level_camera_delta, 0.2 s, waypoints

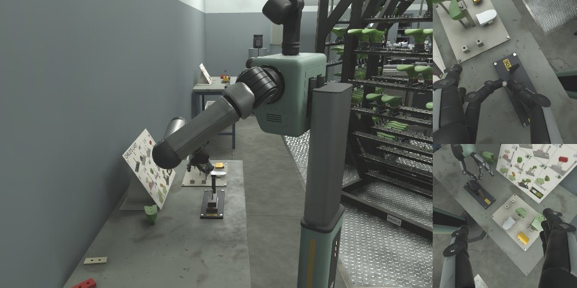R 48 441 1779, -44 78 -44, -71 -1 70, 126, tips 0 -75 145, 23 74 147, 0 74 147, -23 74 147. L -59 624 1479, 22 85 47, 84 8 -53, 2, tips 0 11 144, 23 -80 144, 0 -8 146, -23 -80 144. Base. Camera 773, 0 32 95, 100 1 0

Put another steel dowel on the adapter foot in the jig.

R500500499500500500500 L521516451500500499498t500486493i500501500m500522488r500501500 B500500500
